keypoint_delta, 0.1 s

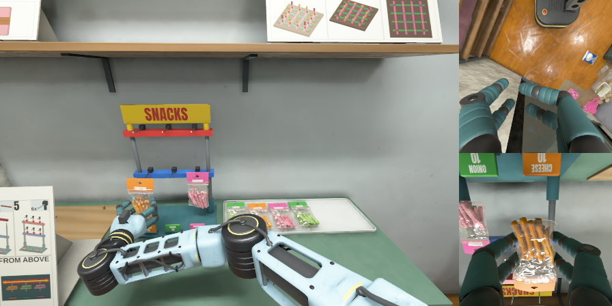R -273 396 477, -4 7 100, -100 0 -4, 44, tips 18 -30 132, 19 30 132, -19 30 131, -19 -30 131. L -571 341 -179, 6 100 -7, 55 -10 -83, 18, tips 19 -15 116, 19 -49 131, -19 -43 131, -19 -7 118. Base. Head -34 24. Camera 548, 0 41 91, 100 0 0

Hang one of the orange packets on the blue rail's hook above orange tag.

R514500500496499500505499500t500501500i500499500m500498500r500501500 L500500499t500500501i500500500m500500501r500500500 B506510500 E501500
